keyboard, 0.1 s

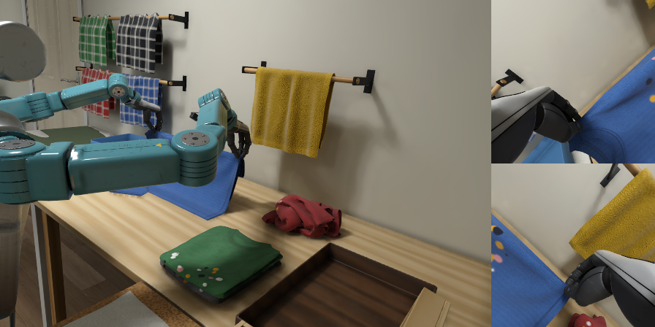R 1 281 1048, 13 98 17, 61 -21 76, 0, tips 16 43 122, 20 58 125, 5 56 124. L -337 282 1321, 13 98 16, -62 21 -76, 0, tips 18 -42 123, 22 -57 126, 5 -55 125. Base. Camera 462, 2 28 96, 100 -8 0

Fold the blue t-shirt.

R> d1 r15 w1 i1 l1 L> r14 w1 i1 l1
